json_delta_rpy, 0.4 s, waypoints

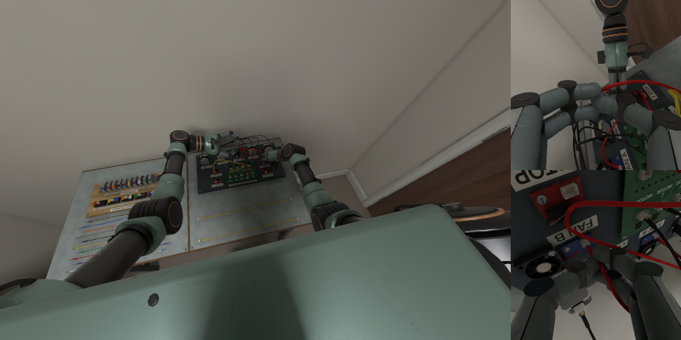R 611 -177 55, 49 38 -79, 8 88 47, 0, tips 0 -5 145, 12 5 148, -12 0 145. L 596 -49 231, 1 -95 -31, -77 20 -61, 0, tips 0 5 130, 12 -3 131, -12 -3 131. Base. Camera 120 -15 812, 50 -11 -86, -22 -98 0

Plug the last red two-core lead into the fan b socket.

{"right": {"position": {"x": 0.6, "y": 0.3, "z": 3.2}, "rotation": {"roll": -0.1, "pitch": 0.1, "yaw": 0.0}, "thumb": {"thumb_x": 0.0, "thumb_y": 6.0, "thumb_z": -3.0}, "index": {"index_x": 0.0, "index_y": -9.8, "index_z": -4.1}, "middle": {"middle_x": 0.0, "middle_y": -2.0, "middle_z": -1.0}}, "left": {"position": {"x": 0.5, "y": -0.4, "z": -0.1}, "thumb": {"thumb_x": 0.0, "thumb_y": -14.9, "thumb_z": -12.0}, "index": {"index_x": 0.0, "index_y": 12.5, "index_z": -8.3}, "middle": {"middle_x": 0.0, "middle_y": 12.0, "middle_z": -8.5}}}
